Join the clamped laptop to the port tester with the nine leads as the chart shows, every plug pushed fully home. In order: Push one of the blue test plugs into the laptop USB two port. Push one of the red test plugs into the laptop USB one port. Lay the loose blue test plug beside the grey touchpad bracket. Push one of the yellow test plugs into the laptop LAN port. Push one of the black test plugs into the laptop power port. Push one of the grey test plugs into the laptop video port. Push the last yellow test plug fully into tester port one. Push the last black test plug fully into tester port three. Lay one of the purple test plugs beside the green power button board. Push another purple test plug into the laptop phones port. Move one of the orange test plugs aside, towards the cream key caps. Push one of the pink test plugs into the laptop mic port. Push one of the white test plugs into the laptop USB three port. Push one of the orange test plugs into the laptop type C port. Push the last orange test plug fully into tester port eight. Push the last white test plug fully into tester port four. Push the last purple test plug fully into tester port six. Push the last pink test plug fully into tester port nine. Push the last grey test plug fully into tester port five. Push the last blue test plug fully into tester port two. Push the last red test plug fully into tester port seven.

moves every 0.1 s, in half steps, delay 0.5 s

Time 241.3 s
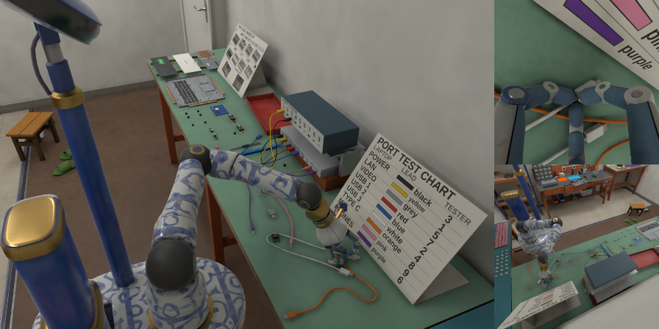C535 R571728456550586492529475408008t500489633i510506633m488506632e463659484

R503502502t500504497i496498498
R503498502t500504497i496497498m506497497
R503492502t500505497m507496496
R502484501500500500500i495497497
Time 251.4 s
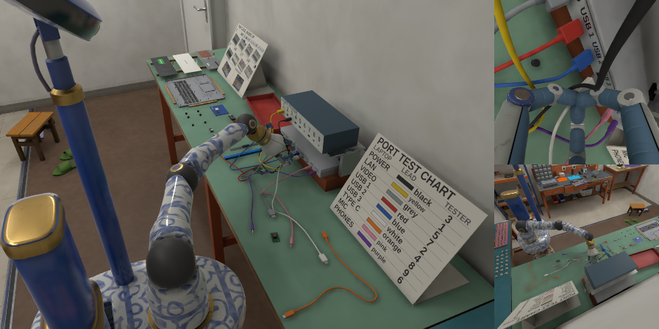C535 R539713564565573522567458439000t500493634i504504632m491506634e451676484

R510502500
R510500503i482488482m520487480
R512498504t500518484i481487479m522486477
R515500504t500520482i479486476m524485474
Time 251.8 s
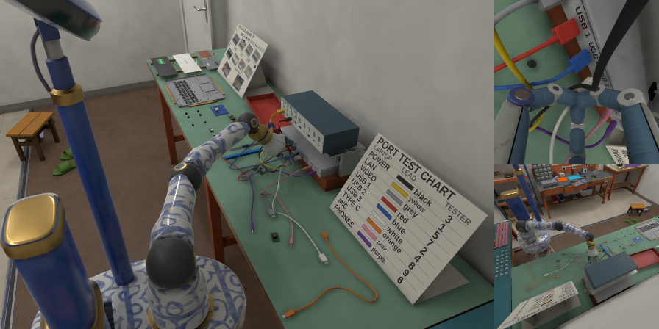C535 R540713564565573520566458438000t500493634i504504632m491506634e453675485

R518500504t500521481i478486475m525485472
R519500505m525485473
R522500504
R519502505
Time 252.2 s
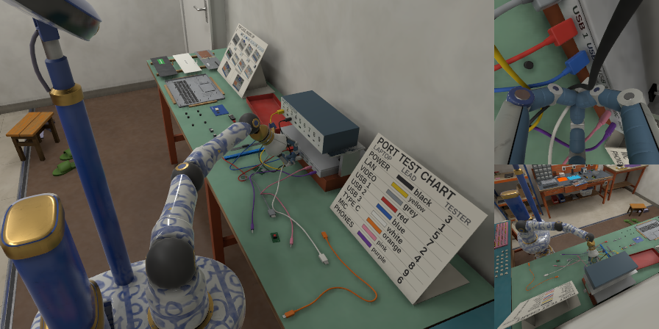C535 R542714564565573520567459438000t500493634i504504632m491506634e455675485

R501500498500500500500
hold
R503502500
hold
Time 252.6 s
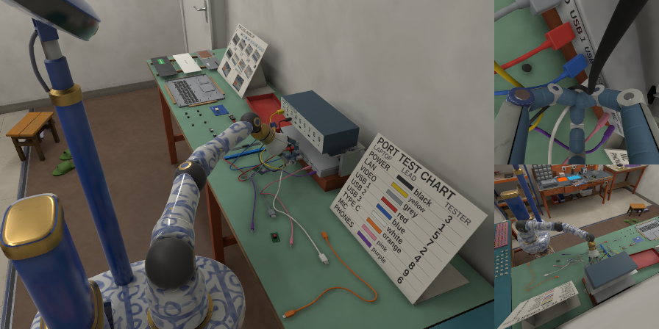C535 R542713565565574520567459438000t500493634i504504632m491506634e458674485

hold
hold
R502500497
R501500496
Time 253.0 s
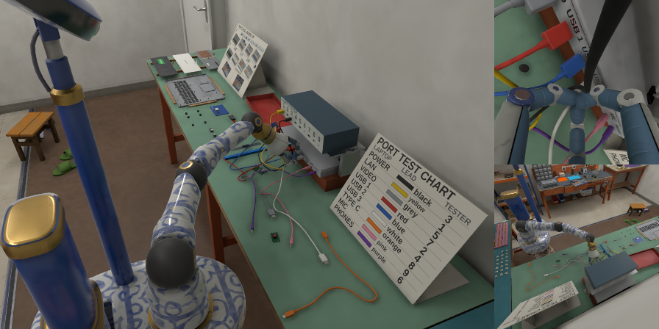C535 R543714565564574520567459438000t500493634i504504632m491506634e458674485

hold
R498500499t500518485i481487481m522486478
R498500499t500516487i484489484m519488481
hold
Rt500515487
